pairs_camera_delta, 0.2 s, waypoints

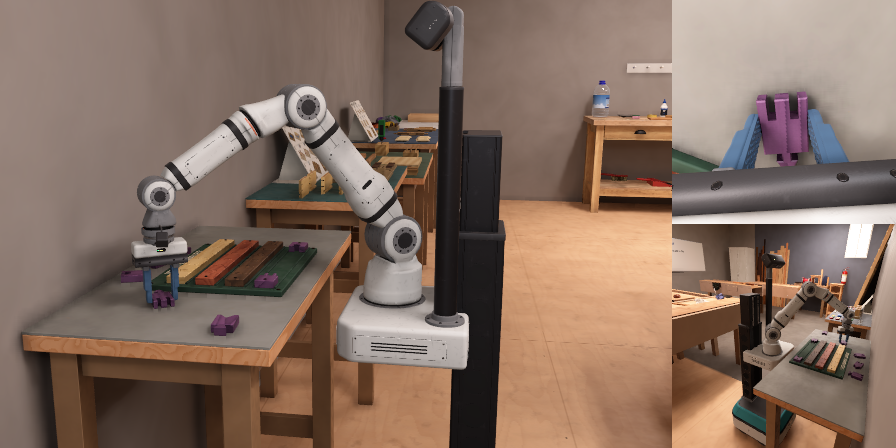R -377 155 1601, 0 98 21, -92 9 -38, 43. Base. Camera 505, 0 -98 -21

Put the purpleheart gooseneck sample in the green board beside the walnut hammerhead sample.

position x=+2 y=-27 z=-4 grip=-9
